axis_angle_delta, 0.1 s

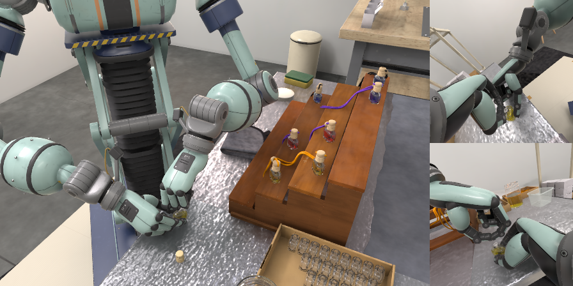R 486 35 15, -17 77 -62, 98 21 0, 5, tips 15 33 124, 15 61 125, 7 45 63, -10 43 56. L 489 40 50, 1 0 -100, -64 77 0, 0, tips 17 -40 106, 20 -50 107, 7 -45 63, -10 -43 56. Camera 1019 -45 609, -77 24 -59, 31 95 -1

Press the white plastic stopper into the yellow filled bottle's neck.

right position: 0.0 0.0 -0.1; rotation: -0.69 0.71 0.10 0.1; gripper: 0.0; thumb: 0.1 1.4 -0.5; index: 0.2 -1.5 -0.5; middle: 0.0 0.0 0.0; ring: 0.0 -0.1 0.0
left position: 0.1 0.1 2.0; thumb: 0.3 -1.2 -0.6; index: 0.2 1.0 -0.6; middle: 0.0 0.0 -0.1; ring: 0.0 0.0 0.0
